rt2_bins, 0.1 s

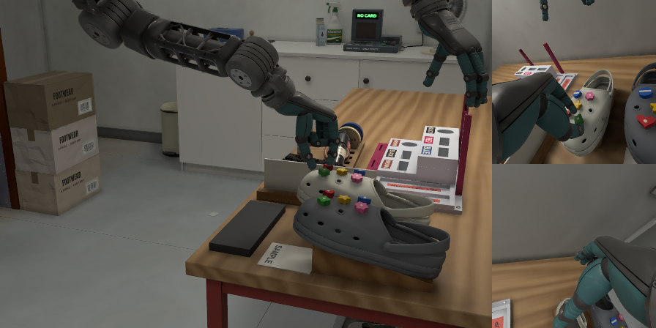R 432 -333 284, 14 4 -99, -49 -87 -10, 96, tips 15 -12 123, 21 106 124, 4 106 125, -13 107 122. L 308 -134 152, -4 -19 -98, -82 57 -7, 10, tips 15 -29 124, 15 -66 126, 7 -42 70, -10 -40 63. Base. Camera -620 -506 476, 82 47 -32, 50 -87 0

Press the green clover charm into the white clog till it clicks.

0 128 128 128 128 128 128 0 128 128 128 128 128 128 128 128 128 128 128 128 126 129 127 134 125 129 228 128 128 128 128 129 128 128 128 128 128 128 128 128 128 128
